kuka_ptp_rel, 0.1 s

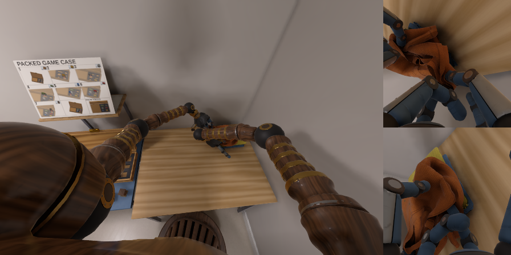R joints -3 72 -123 67 48 -89 -32, 738 -31 90, 47 -58 -67, -33 59 -74, 52, tips 0 -59 179, 140 0 161, 0 12 178, 26 0 113. L joints 34 56 -86 59 93 -53 -56, 831 95 102, 16 -60 -78, -31 72 -62, 2, tips 0 7 177, -26 0 114, -1 -15 181, -80 0 179. Torso joints 496. Base. Head 18 50. Camera 112 27 956, 61 20 -77, 31 -95 0

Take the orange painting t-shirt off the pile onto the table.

R: PTP_REL {A1 0.24, A2 0.05, A3 -0.06, A4 0.07, A5 -0.08, A6 0.11, A7 -0.11}
R: GRIP(54.8)
L: GRIP(0.0)
